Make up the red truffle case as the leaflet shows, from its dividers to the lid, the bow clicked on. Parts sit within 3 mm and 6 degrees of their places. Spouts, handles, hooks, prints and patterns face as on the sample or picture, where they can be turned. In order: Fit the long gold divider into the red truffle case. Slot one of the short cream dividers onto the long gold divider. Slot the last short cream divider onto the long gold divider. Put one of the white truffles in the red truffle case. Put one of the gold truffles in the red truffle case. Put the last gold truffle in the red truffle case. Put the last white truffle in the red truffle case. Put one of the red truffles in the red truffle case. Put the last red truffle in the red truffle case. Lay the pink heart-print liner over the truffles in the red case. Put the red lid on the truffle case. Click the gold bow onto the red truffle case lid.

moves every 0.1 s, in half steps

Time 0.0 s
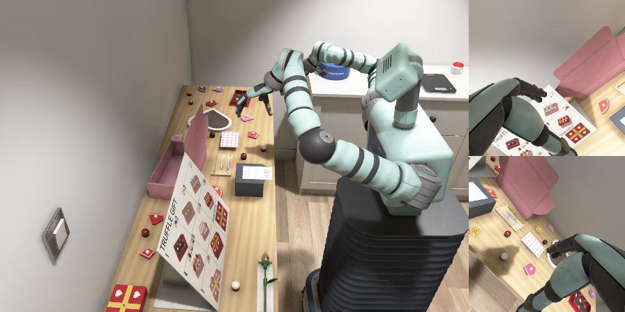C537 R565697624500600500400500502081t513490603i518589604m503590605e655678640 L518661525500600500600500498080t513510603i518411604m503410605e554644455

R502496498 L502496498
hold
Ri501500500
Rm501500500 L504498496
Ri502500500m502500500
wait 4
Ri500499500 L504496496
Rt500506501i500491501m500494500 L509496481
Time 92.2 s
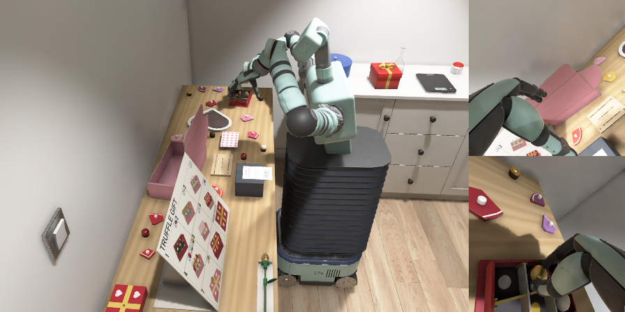C537 R506756729500600500446500584012t512522605i513556605m506537556e578688750 L511671570500600500600500495080t513510603i518411604m503410605e552655501

Rt500499500i500501500
Rt500498500i500502500
Rt500498500i500502500
Rt500498500
hold
hold
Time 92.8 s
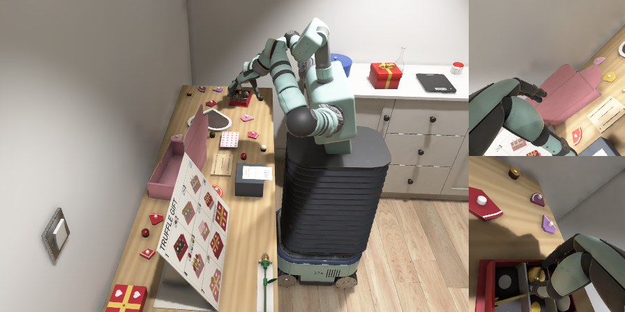C537 R506756729500600500446500584016t512519605i513558605m506537556e578688750 L511671570500600500600500495080t513510603i518411604m503410605e552655501

R502488500
R502470500
R492456501500496500500m500499503
R474450504500488500500m500499504
R451454509500480500500m500500505
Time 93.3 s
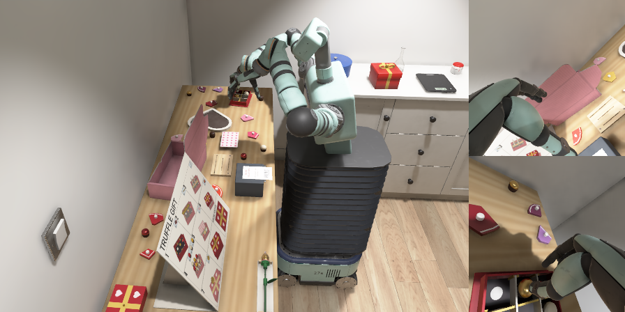C537 R502746729500600500441500581016t512519605i513559605m506536559e578684749 L511671570500600500600500495080t513510603i518411604m503410605e552655501

R429464513502470500500t500501500m500500504
R415476514500464500500m500500502
R413484516500464502500m500500502
R411488516500464502500
R411494516500462502500
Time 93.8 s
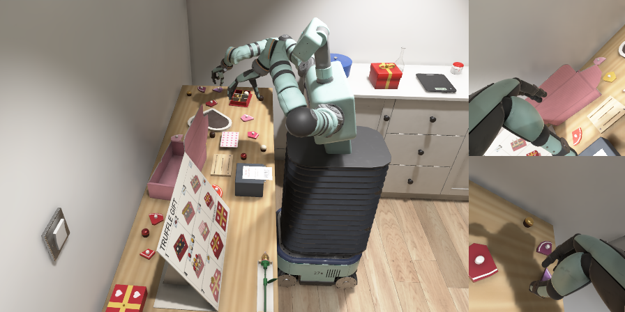C537 R478742734502600500418501557016t512520605i513559605m506536562e569693748 L511671570500600500600500495080t513510603i518411604m503410605e552655501

R413498516500462502500
R411500516500464504500
R411504514500464504500
R411508514502462502500
R413510516502464502500
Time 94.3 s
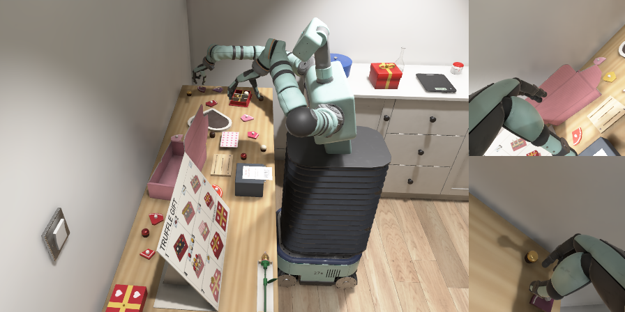C537 R453744738501600500403501525016t512520605i513559605m506536562e552704739 L511671570500600500600500495080t513510603i518411604m503410605e552655501

R419514514502466502500
R435520510502472502500
R458522505502482502500
R480516501502490502500
R494506500
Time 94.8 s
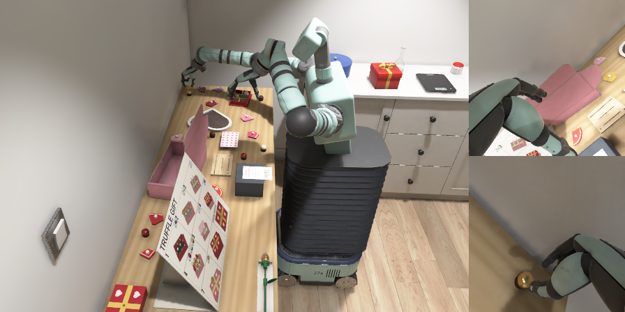C537 R440749741501600500400501506016t512520605i513559605m506536562e535707725 L511671570500600500600500495080t513510603i518411604m503410605e552655501

hold
hold
hold
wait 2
R506496498
hold
